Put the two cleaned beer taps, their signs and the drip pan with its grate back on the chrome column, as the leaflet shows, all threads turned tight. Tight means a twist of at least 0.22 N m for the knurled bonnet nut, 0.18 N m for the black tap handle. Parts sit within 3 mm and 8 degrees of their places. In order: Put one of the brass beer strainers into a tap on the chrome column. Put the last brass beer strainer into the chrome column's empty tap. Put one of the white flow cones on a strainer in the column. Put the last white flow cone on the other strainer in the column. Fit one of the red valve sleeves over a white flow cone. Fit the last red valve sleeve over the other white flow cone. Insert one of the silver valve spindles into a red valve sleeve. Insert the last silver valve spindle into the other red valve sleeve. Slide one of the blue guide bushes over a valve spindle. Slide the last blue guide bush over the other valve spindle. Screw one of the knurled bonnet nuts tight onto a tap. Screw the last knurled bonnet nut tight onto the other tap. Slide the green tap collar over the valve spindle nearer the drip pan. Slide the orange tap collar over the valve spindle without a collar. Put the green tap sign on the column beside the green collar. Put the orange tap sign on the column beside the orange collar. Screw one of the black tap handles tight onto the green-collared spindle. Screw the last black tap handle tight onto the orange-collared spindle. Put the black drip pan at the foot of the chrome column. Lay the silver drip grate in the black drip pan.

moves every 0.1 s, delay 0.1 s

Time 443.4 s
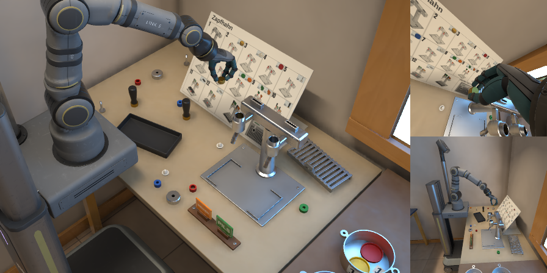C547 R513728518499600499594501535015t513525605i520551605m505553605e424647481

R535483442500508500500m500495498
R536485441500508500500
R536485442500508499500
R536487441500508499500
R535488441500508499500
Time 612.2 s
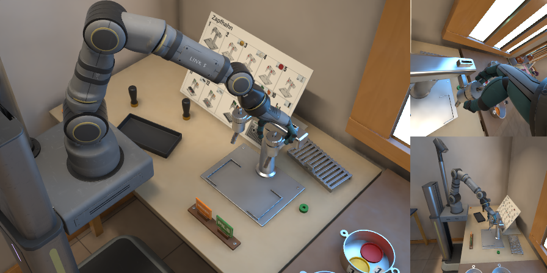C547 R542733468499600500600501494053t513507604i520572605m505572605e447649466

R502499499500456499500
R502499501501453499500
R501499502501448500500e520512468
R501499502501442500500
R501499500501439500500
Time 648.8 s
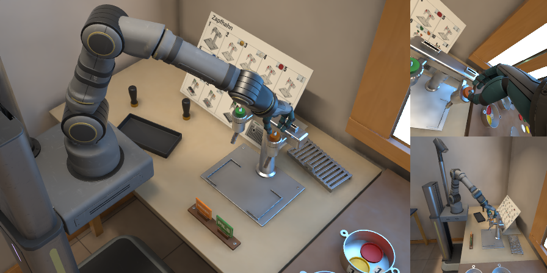C547 R541723465500600500590500544021t513523605i520556606m505557606e447649463

R478525450500490502500t500503499i500497499m500498499
R475538454500490502500t500504499i500497499m500497499
R473546460500490501500t499500500i500501500m500499500
R472552468500491501500t500499501i500501501
R472556473500491500500t500498501i500502501
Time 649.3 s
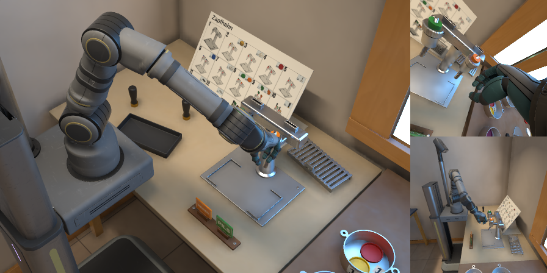C547 R531736445498600500582502557014t513527604i520553605m505553605e451651457

R471558479500492500500
R469558482500492499500
R466557486500494498500
R466556488500495498500
R474550492
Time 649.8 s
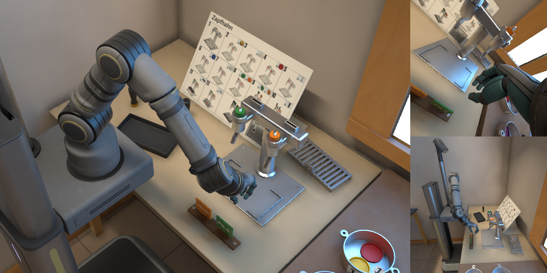C547 R517761436499600501575500566016t513525605i520554606m505553605e459657448

R483542496499498499500
R492527499
R497513500499499500500
hold
hold
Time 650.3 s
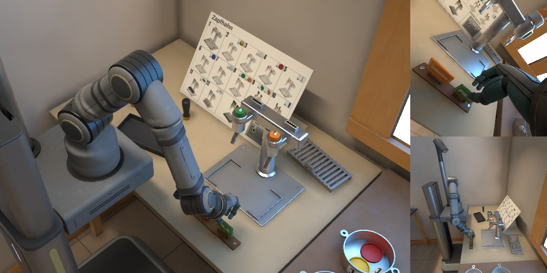C547 R511775435501600500574500568016t513525605i520554606m505553605e463662443

hold
R501509500
R501518500500499500500
R501525500
R501523500
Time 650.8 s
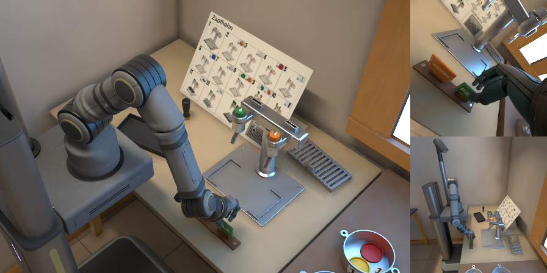C547 R511780435500600500573500568016t513525605i520554606m505553605e466665441

R501515500
hold
hold
Rt500504500i500496500m500497500
Rt500506500i500494500m500495500
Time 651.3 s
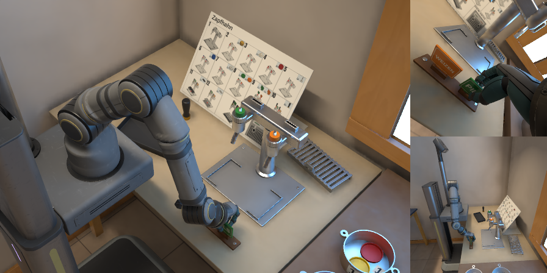C547 R512784435500600500573500568015t513526605i520553606m505553605e468667439

Rt500506500i500494500m500495500
Rt500506500i500493500m500495500
Rt500505500i500493500m500495500
Rt500505500i500494499m500495500
Rt500502499i500497499
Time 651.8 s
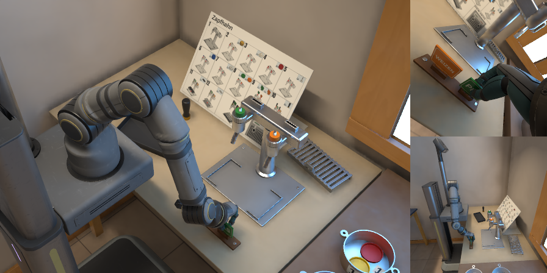C547 R512783435500600500573500568001t513532605i520545606m505546606e468667439

Rt501507497i499496498m500498498
Rt501512495i498494498m500497497
Rt502516494i498493497m499496497
Rt501514495
hold
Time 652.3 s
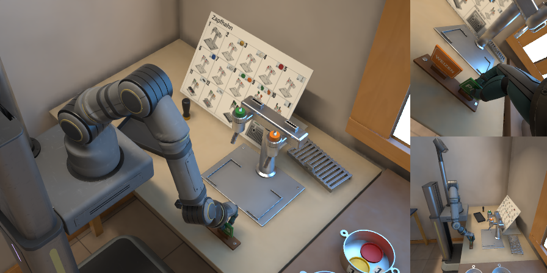C547 R512783435500600500573500568000t513533604i520545606m505546605e468667439

hold
hold
R500497501
R500487501
R500475501
R503460506
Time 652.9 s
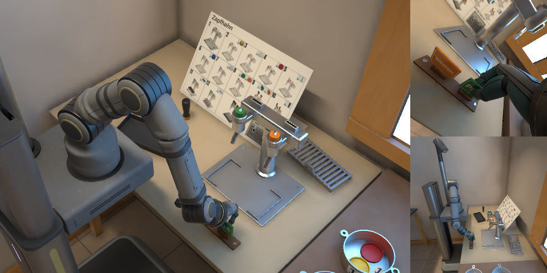C547 R512780435500600500573500568000t512533604i520545606m505546605e466665441

R506450512499499501500
R510443520498498502500
R513441527497498502500
R515442532497498503500
R515443535496498503500
